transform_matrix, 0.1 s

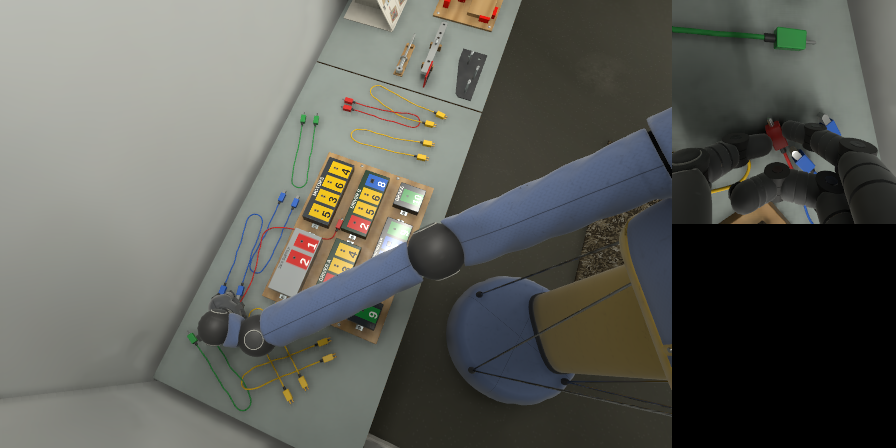R 1028 -181 870, 11 -30 -95, 46 -83 31, 0, tips 0 -23 166, 15 6 174, -15 -26 119. Base. Camera 702 -1 2005, 1 -32 -95, -99 12 -5
matrix: 0.879 0.464 0.106 1.028 0.473 -0.829 -0.298 -0.181 -0.051 0.312 -0.949 0.870; gripper: 0.000; thumb: 0.000 -0.023 0.166; index: 0.015 0.006 0.174; middle: -0.015 -0.026 0.119
base: 0.000 0.000 0.000

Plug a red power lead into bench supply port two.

matrix: 0.879 0.464 0.105 1.028 0.473 -0.829 -0.299 -0.181 -0.051 0.312 -0.949 0.880; thumb: 0.000 -0.019 0.165; index: 0.015 -0.001 0.170; middle: -0.015 -0.025 0.118
